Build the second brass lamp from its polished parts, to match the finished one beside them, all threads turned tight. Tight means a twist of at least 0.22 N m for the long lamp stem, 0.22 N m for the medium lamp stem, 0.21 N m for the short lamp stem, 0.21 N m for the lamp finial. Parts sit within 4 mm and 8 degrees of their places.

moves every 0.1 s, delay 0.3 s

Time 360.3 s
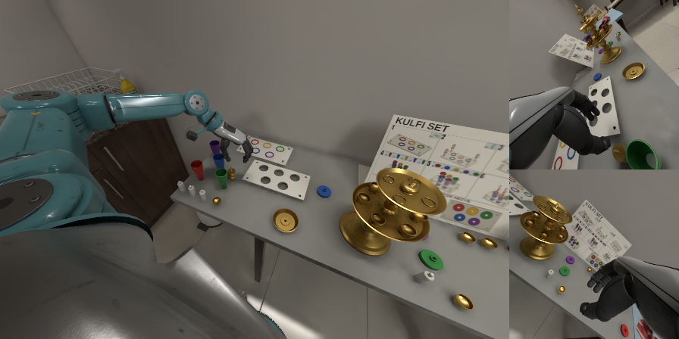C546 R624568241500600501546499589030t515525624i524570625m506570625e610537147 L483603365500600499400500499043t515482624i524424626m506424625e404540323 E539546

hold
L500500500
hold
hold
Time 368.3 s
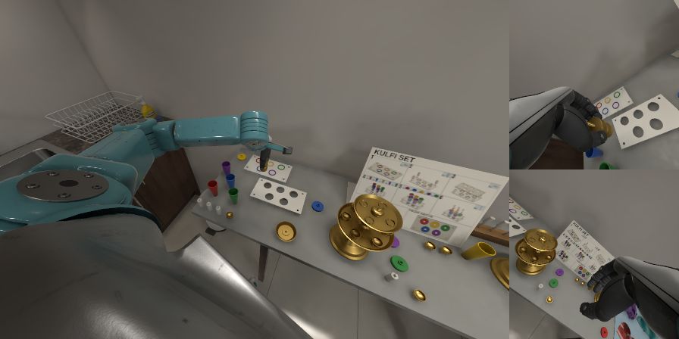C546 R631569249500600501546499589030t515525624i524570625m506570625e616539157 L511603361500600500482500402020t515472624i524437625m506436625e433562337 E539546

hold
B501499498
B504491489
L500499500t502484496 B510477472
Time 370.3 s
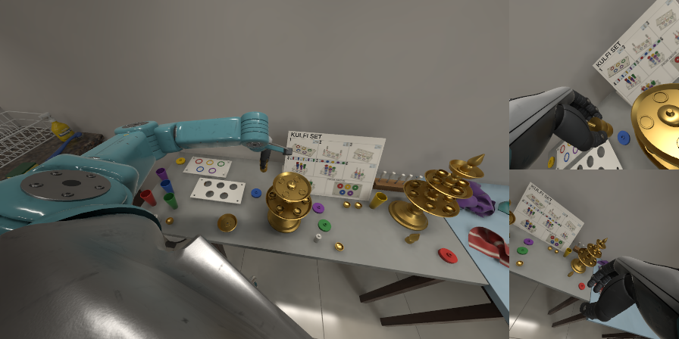C546 R631569249500600501546499589030t515525624i524570625m506570625e616539157 L511603361500600500482500402020t515472624i524437625m506436625e433562336 E539546

hold
Le500495502
Le499486504
Le499481505
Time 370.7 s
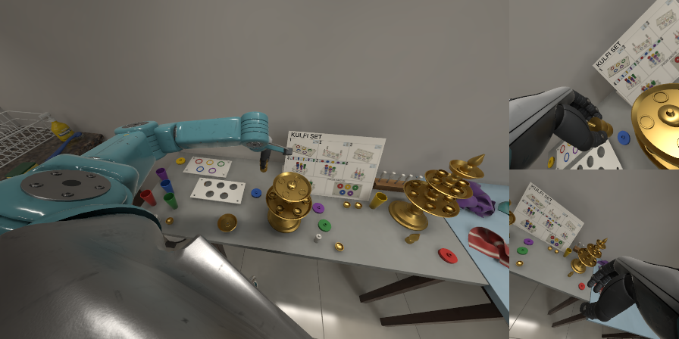C546 R631569249500600501546499589030t515525624i524570625m506570625e616539157 L510603361500600500482500402020t515472624i524437625m506436625e432562336 E539546

Le499479505
Le500479505
Le500478505
Le501479504
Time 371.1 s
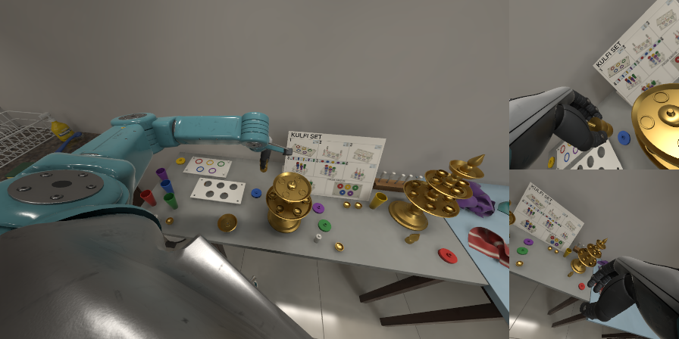C546 R631569249500600501546499589030t515525624i524570625m506570625e616539157 L511603361500600500482500402020t515472624i524437625m506436625e432556338 E539546

Le502481503
Le502480503
Le503481503
hold
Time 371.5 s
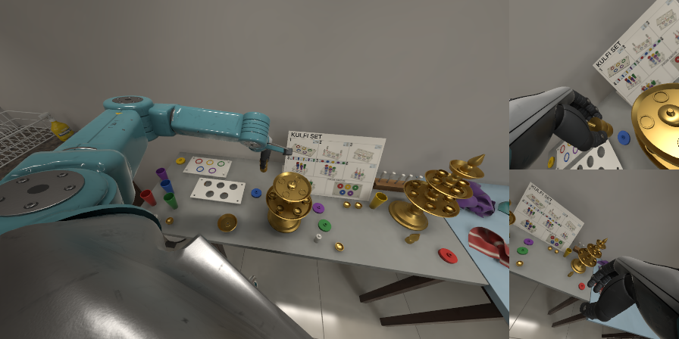C546 R631569249500600501546499589030t515525624i524570625m506570625e616539157 L511603361500600500482500402020t515472624i524437625m506436625e433547340 E539546

hold
hold
hold
hold
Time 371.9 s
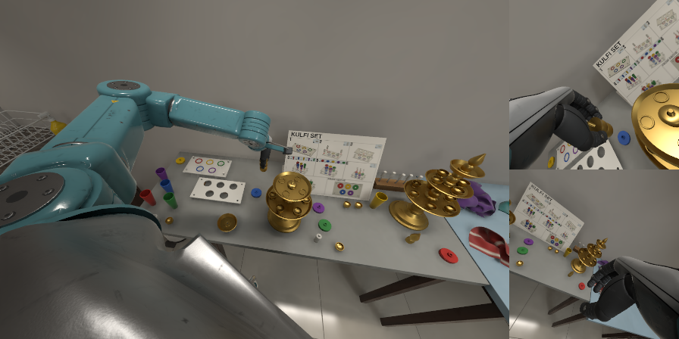C546 R631568249500600501546499589030t515525624i524570625m506570625e616539157 L510602361500600500482500402020t515472624i524437625m506436625e433541341 E539546

L504497498499496500500
L509494495499491500500
L516490491499483500500
L523488486497476500500
L530490482496471500500e558499506
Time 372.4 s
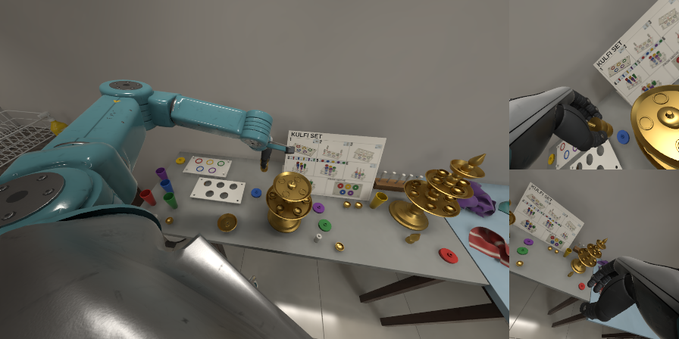C546 R631568249500600501546499589030t515525624i524570625m506570625e616539157 L512601360500600499489499401020t515472624i524437625m506436625e437541342 E539546

L533493480497468500500e563495502
L534498480497469499500e561492497
L531502481497473499500e551490494
L523504485498480499500e538489493
